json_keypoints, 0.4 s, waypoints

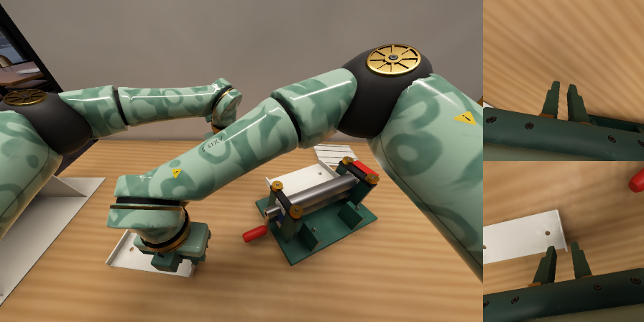R 314 117 63, 0 0 -100, -10 -100 0, 24. L 570 48 92, 0 -1 -100, 40 -92 1, 14. Base. Head 1 42. Camera 200 1 447, 74 1 -67, 1 -100 0
{"right": {"points": [314.1, 117.7, 183.0, 316.5, 139.3, 63.0, 312.3, 95.2, 63.1]}, "left": {"points": [569.4, 48.2, 211.7, 576.6, 31.9, 91.8, 562.8, 63.3, 91.6]}, "base": [0.0, 0.0, 0.000], "head": [0.012, 0.737]}

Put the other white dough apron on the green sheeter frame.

{"right": {"points": [311.0, 115.1, 138.2, 314.9, 137.1, 18.2, 310.2, 93.0, 18.2]}, "left": {"points": [568.7, 48.1, 211.3, 575.8, 31.9, 91.4, 562.1, 63.2, 91.2]}, "base": [0.0, -0.1, 0.000]}
